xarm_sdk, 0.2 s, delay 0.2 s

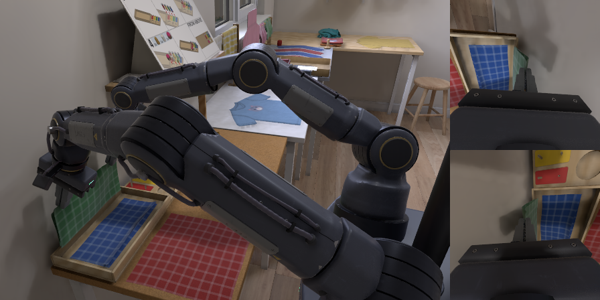R 743 -82 925, 42 3 -91, -90 -8 -42, 2. L 727 111 926, 42 3 -91, 90 8 42, 2. Base. Camera 147 531 1405, 33 -80 -50, -93 -37 -1
right.set_servo_cartesian([742.9, -81.6, 925.3, -155.2, -0.1, -85.2])
right.set_gripper_position(14)
left.set_servo_cartesian([727.0, 110.8, 925.7, 155.2, 0.4, 94.8])
left.set_gripper_position(14)
base.move(0.0, 0.0, 0.0)

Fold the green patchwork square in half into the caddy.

right.set_servo_cartesian([743.0, -82.3, 921.4, -155.1, -0.1, -85.2])
right.set_gripper_position(10)
left.set_servo_cartesian([727.1, 111.0, 921.8, 155.1, 0.4, 94.7])
left.set_gripper_position(0)
base.move(0.0, 0.1, 0.0)
